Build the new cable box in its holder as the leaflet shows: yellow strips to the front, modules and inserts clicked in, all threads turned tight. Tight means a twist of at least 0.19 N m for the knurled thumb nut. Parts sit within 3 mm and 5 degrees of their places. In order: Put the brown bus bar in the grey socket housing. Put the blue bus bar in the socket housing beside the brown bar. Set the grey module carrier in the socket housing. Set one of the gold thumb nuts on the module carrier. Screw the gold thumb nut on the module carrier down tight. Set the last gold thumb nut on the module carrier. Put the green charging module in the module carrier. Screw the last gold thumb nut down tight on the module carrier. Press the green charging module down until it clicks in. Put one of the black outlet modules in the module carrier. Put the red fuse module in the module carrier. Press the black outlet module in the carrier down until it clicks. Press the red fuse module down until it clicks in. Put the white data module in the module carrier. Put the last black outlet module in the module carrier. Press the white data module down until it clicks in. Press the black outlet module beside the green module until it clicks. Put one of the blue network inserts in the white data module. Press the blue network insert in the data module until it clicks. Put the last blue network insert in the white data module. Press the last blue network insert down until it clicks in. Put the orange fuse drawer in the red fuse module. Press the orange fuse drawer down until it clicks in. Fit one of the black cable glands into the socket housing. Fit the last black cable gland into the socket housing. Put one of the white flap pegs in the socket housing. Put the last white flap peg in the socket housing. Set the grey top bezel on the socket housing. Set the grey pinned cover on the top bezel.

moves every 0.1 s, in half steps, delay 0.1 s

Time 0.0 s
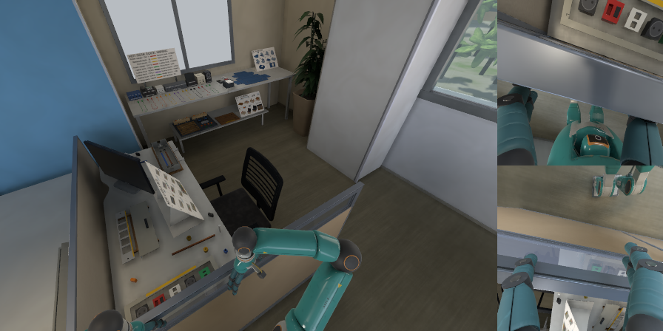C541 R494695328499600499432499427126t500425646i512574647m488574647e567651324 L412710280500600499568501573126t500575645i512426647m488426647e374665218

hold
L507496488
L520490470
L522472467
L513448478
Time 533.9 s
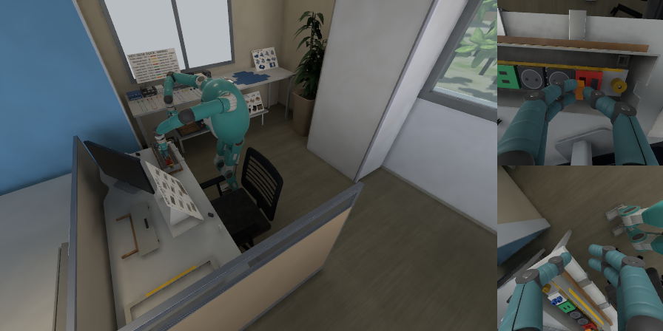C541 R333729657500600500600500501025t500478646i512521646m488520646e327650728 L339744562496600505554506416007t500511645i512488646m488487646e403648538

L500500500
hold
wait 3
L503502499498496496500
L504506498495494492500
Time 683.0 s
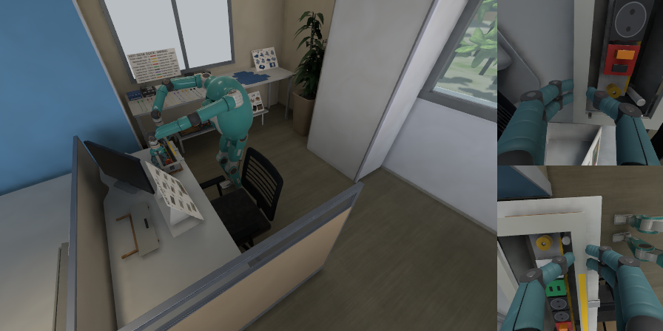C541 R319742621505600503586494551014t500484645i512515646m488515646e329652685 L333743542495600496585507552014t500516645i512485646m488485647e405667567

R500504500 L500502500
R502504501 L500504500
R501504503 L500506500
R499504502 L500504500
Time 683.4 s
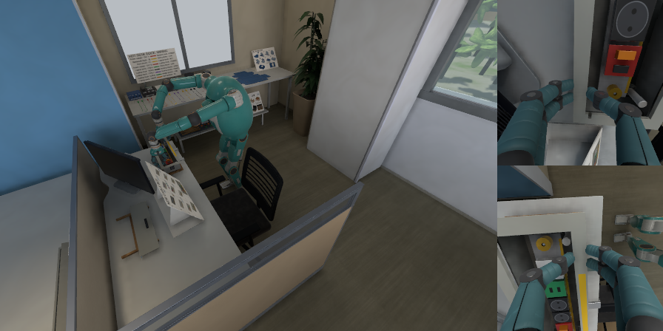C541 R319743621504600502586495552014t500484645i512515646m488515646e329653685 L333744542494600495585507552014t500516645i512485646m488485647e405667566

hold
R500500500
hold
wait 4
R500502500 L501502498
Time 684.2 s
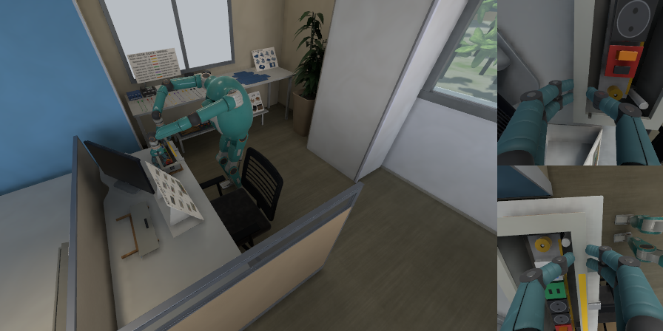C541 R319744621504600502586495552014t500484645i512515646m488515646e329653685 L332745542494600496585507552014t500516645i512485646m488485647e405668567

R500506500 L501506498
R499508502 L502506501
R499504502 L500504500
R500502500 Li500516493m500516493
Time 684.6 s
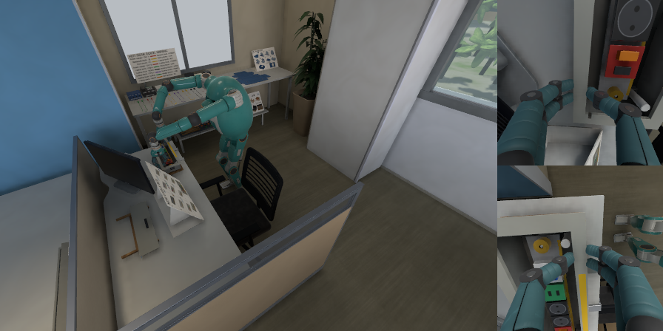C541 R319745621504600502586495552014t500484645i512515646m488516646e329654685 L333746542494600496585507552014t500516645i512485646m488485647e405669567

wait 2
Rt500514494i500488495m500487495 L500500500t500486494i500512495m500512495
Rt500505499i500496499m500495499 Lt500495499i500504499m500504499
Rt500499500i500501500m500501500 Lt500501500i500499500m500499500
Rt500498500i500502500m500502500 Lt500502500i500498500m500498500
Rt500497500i500503500m500503500 Lt500503500i500497500m500497500
R500502500t500496500i500504500m500504500 Lt500504500i500496500m500496500
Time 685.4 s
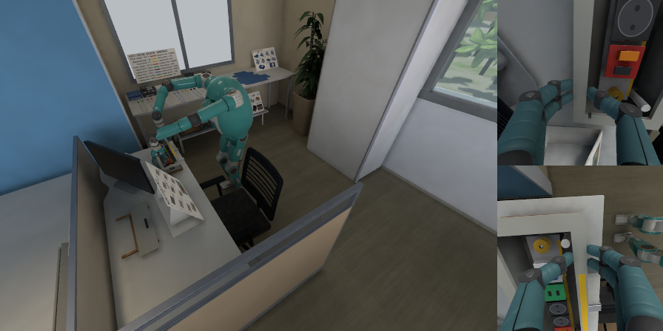C541 R319745621504600502586495551018t500482645i512517646m488517647e329654685 L333747542494600496585507552018t500518645i512483646m488483647e405669567

Rt500494500i500505500m500505500 Lt500506500i500495500m500494500
Lt500504500
Ri500503501m500503500
hold
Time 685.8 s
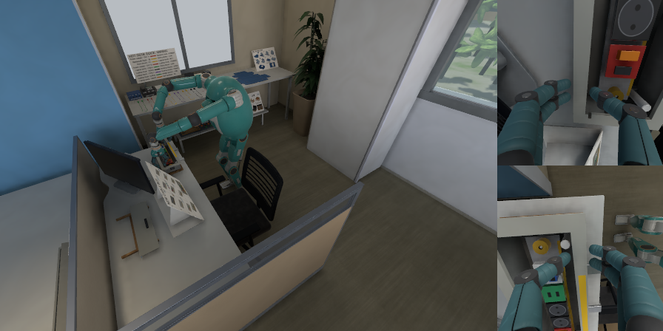C541 R319746621504600502586495551028t500476645i512522646m488522647e329654685 L333747542494600496585507552029t500523645i512478646m488478647e405669567

Lt500501500
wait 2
R502478501 L501474498500498500500t500499500i500501500m500502499
R504458505499496502500 L505452499499494502500t500492498i500506499m500507498
R511458521499488502500e495460527 L526450492499484502500t500499500i500501500m500502500
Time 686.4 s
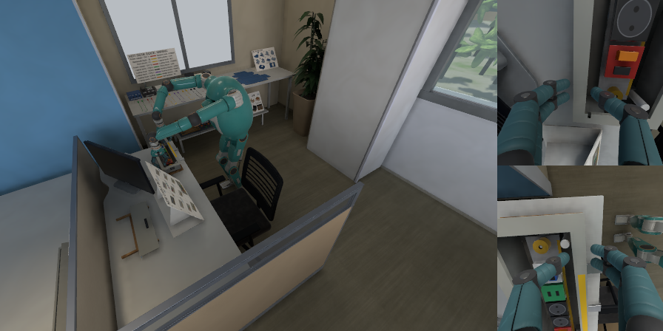C541 R319744621504600502586495552031t500475645i512524647m488523647e329653686 L333745542494600496585507553030t500524645i512477646m488477647e405667566

R519474539500484500500e492466537 L549464487500474500500t500492497i500507498m500507498
R522480548498480499500 L560468485500468500500t500501502i500500501m500500501
R526482558498474499500 L576468482502458501500t500496499i500503499m500503499
R530484567500470500500 L594468479502446501500t500504502i500498501m500498501e583440438
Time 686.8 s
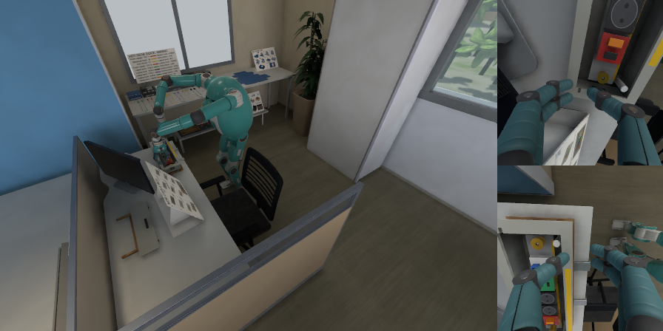C541 R323737628503600501579497561031t500475645i512524647m488523647e327646694 L342736539494600493574509567019t500518644i512482646m488482645e417656551

R535486570500468500500 L600468476500442500500t500502501m500498501
R535484570499468502500 L600468476500442500500
R534486572499468502500 L601470474502442501500
R536484573500468500500 L601468471501442503500
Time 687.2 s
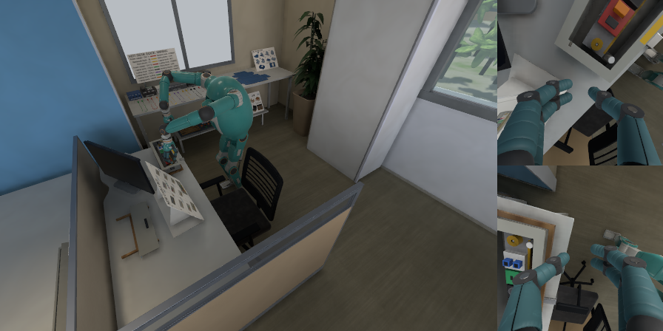C541 R330734643501600501562498578031t500475645i512524647m488523647e327640709 L364728534497600491539510591023t500521645i512481646m488480647e435644538

R536484573500468500500 L600468469500442500500
R534486569500468500500 L599468470500442500500
R526488555500474500500e514482550 L599470470502442501500
R519492539500482500500 L598470468502442501500
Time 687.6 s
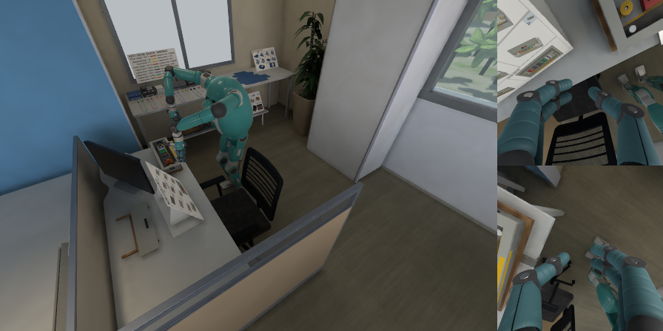C541 R338730659500600500541500591031t500475645i512524647m488523647e329636724 L386721527499599490495510599024t500521646i512480646m488480647e456636532

R509496520 L599468466500442500500
R503500507500498500500 L599470466500442500500
L599468466501442503500
L599468466501442503500
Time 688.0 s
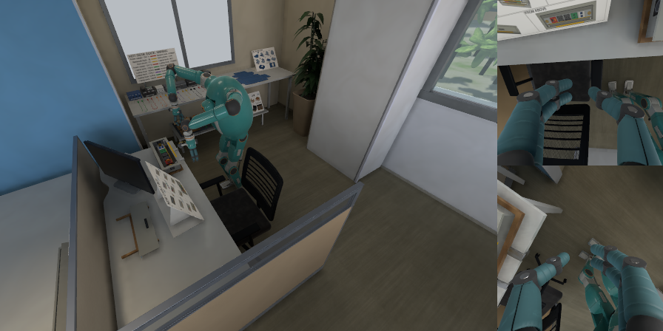C541 R340729665500600500533500594031t500475645i512524647m488523647e331635729 L408714520503600490453510588024t500521646i512480646m488480647e477632532

L600468464499442502500
L599468463499442502500
L597468462501444503500
L598468461502442501500
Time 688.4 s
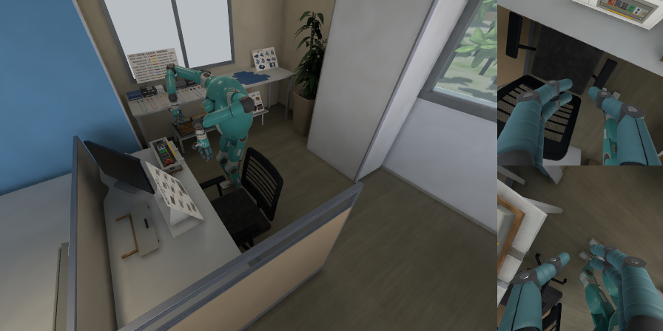C541 R340729664500600500533500594031t500475645i512524647m488523647e331635729 L430707512504600492419508558024t500521646i512480646m488480647e497631536

L598470461502442501500
L598470461501442503500
L596468459499444502500
L599468459499442502500e548512529
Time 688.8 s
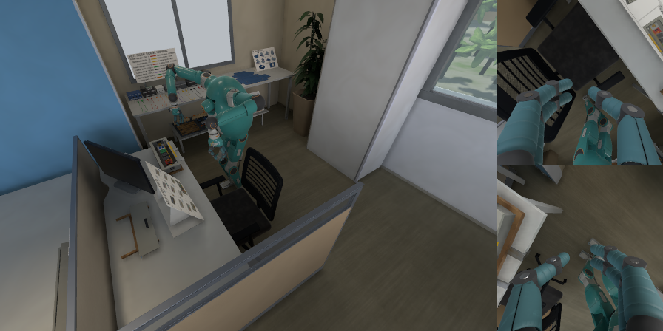C541 R340729664500600500533500594031t500475645i512524647m488523647e331635729 L451700503505600495402506518024t500521646i512480646m488480647e512631543

L599470459501442503500
L595470458501444503500
L597470458501442503500
L596468457501442503500
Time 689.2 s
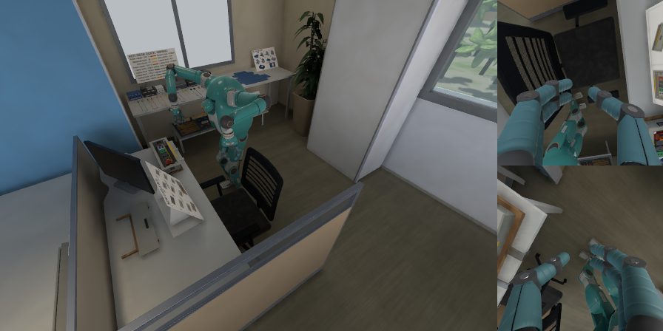C541 R340729664500600500533500594031t500475645i512524647m488523647e331635729 L473693493504600497404504474024t500521646i512480646m488480647e521633549

L594468456501442503500
L595468454498442503500
L595470454498442503500
L591472456501446503500
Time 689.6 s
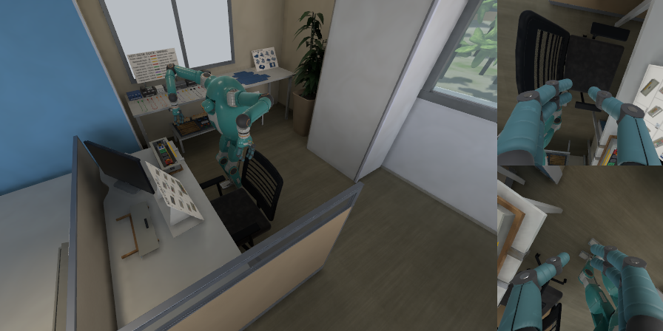C541 R340729664500600500533500594031t500475645i512524647m488523647e331635729 L494686483502600499425501434024t500521646i512480646m488480647e524633551

L573476464502456501500
L550482474500470500500
L524492487498484499500
L508498495
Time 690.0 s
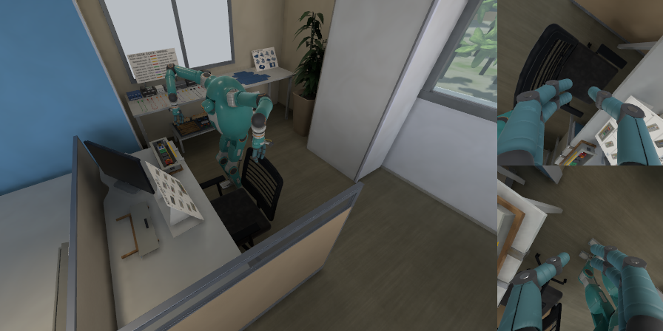C541 R340729664500600500533500594031t500475645i512524647m488523647e331635729 L510681475500600501451500413024t500521646i512480646m488480647e520632548

hold
L500500500500500500500
hold
B501500499
B507502492
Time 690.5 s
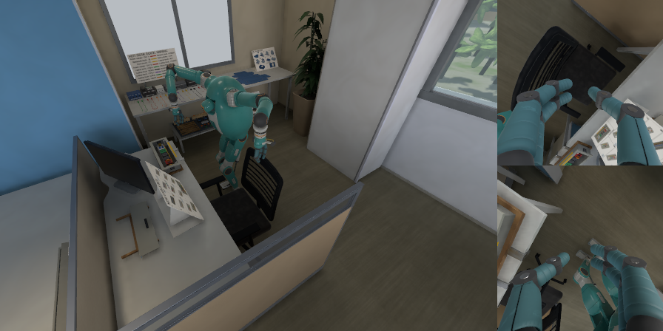C541 R340729664500600500533500594031t500475645i512524647m488523647e331635729 L511680474500600500453500412024t500521646i512480646m488480647e519632548

B519504480
B533506466
B545508453
B554509445
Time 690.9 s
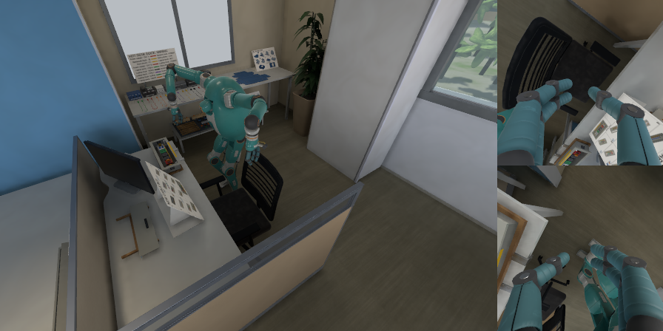C541 R336729666499600499538501592031t500475645i512524647m488523647e329635730 L496680466499600500448499414024t500521646i512480646m488480647e507632538

B558509440
B558509440
B556509442
B550508448
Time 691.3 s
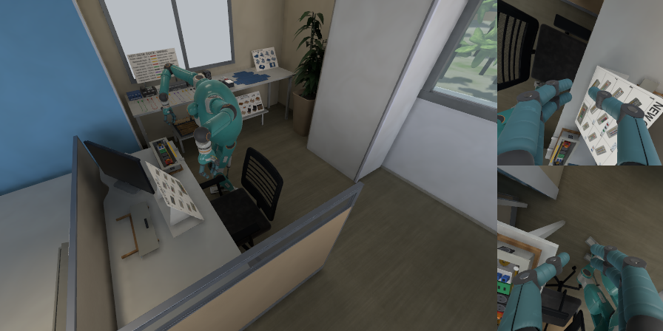C541 R318729668500600500554500584031t500475645i512524647m488523647e324635734 L438681443500600500434500425024t500521646i512480646m488480647e464632513

B540507458
B528505470
B514502484
B507502491
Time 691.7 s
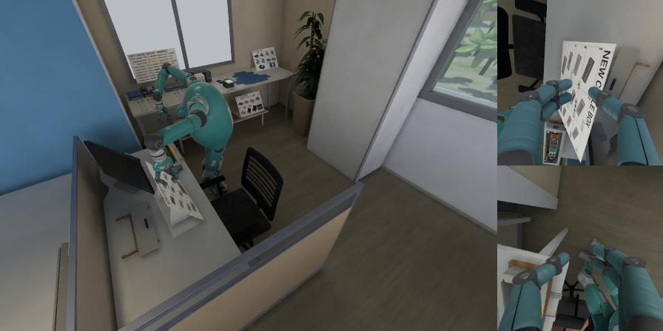C541 R305729673500600500565500576031t500475645i512524647m488523647e320635737 L394681433501600500424501435024t500521646i512480646m488480647e430632499

B514507484
B528514468
B539519457
B541520455
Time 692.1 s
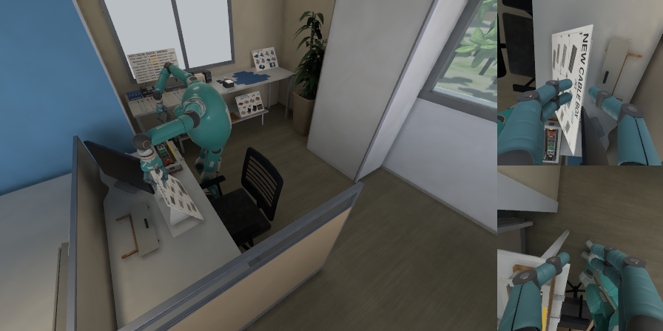C541 R303729675499600499569501572031t500475645i512524647m488523647e321635737 L379680431499600500421499439024t500521646i512480646m488480647e416632494

B534517463
B521510477
hold
hold
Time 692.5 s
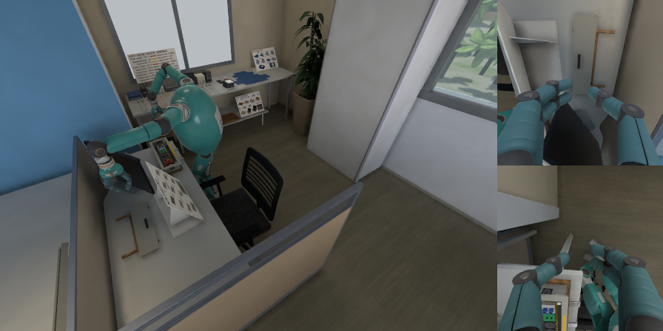C541 R293729675500600500577500564031t500475645i512524647m488523647e319635736 L341681424501600500414501449024t500521646i512480646m488480647e387632483

hold
hold
hold
hold
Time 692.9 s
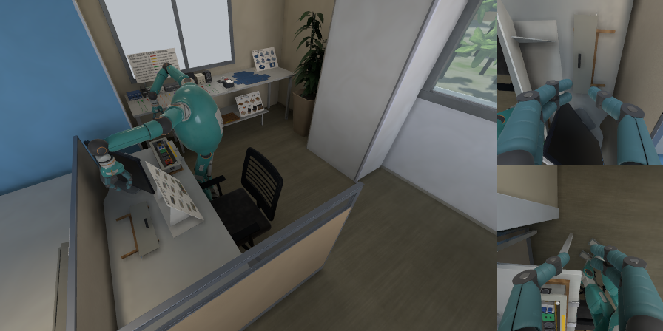C541 R294729676500600500577500564031t500475645i512524647m488523647e320635736 L343680425500600500414500448024t500521646i512480646m488480647e387632484

hold
hold
hold
hold
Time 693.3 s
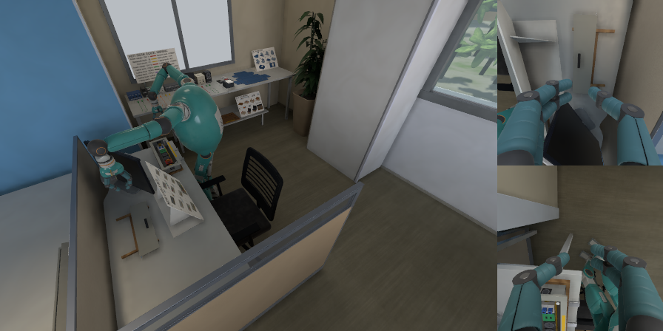C541 R294729676500600500577500564031t500475645i512524647m488523647e319635736 L342680425500600500414500448024t500521646i512480646m488480647e387632484

hold
L499500502
hold
hold
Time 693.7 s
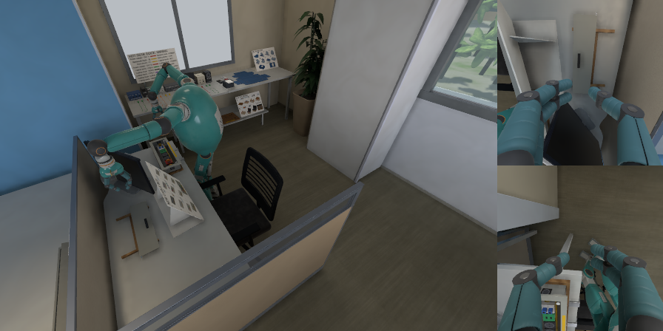C541 R294729676500600500577500564031t500475645i512524647m488523647e319635736 L342680425500600500414500448024t500521646i512480646m488480647e387632484

hold
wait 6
Le500488504
hold
hold
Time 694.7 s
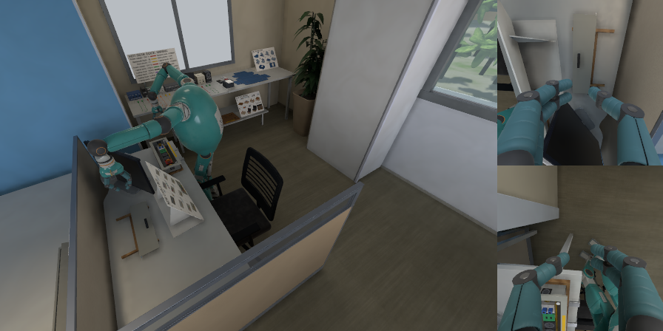C541 R294729676500600500577500564031t500475645i512524647m488523647e319635736 L342681425500600500414500448024t500521646i512480646m488480647e387631484

Le498490503
hold
L500500500e497488505
L497498501500502500500e497488505
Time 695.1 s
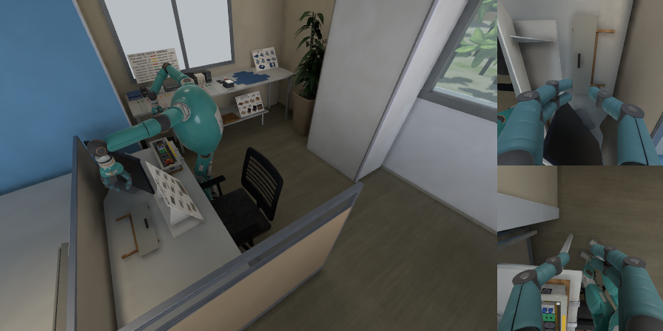C541 R294729676500600500577500564031t500475645i512524647m488523647e319635736 L342681425500600500414500448024t500521646i512480646m488480647e387629484

Le497490505
hold
Le497490505
hold
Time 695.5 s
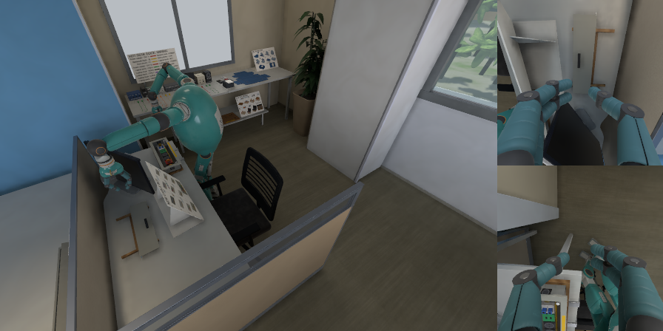C541 R294729676500600500577500564031t500475645i512524647m488523647e319635736 L342681425500600500414500449024t500521646i512480646m488480647e386627485

Le496490507
hold
Le494490506
hold
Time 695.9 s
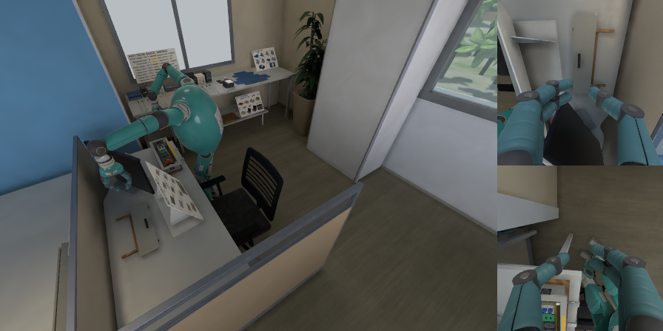C541 R294729676500600500577500564031t500475645i512524647m488523647e319635736 L342681425500600500414500449024t500521646i512480646m488480647e385625486

Le493486508
hold
Le490486508
L497500501
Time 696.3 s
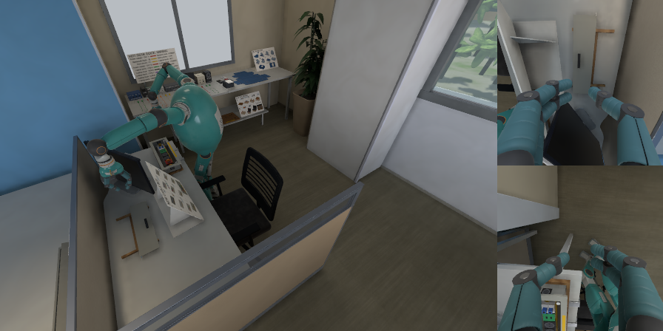C541 R294729676500600500577500564031t500475645i512524647m488523647e319634736 L342681425500600500414500449024t500521646i512480646m488480647e383622487

Le487486511
hold
Le488488509
Le485486510
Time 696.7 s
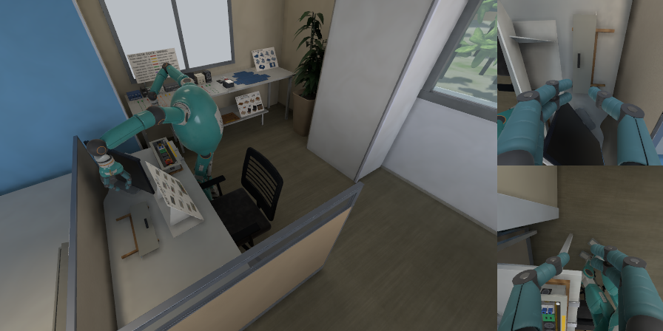C541 R294729676500600500577500564031t500475645i512524647m488523647e319635736 L342681425500600500414500449024t500521646i512480646m488480647e381620489

Le482486510
hold
hold
hold
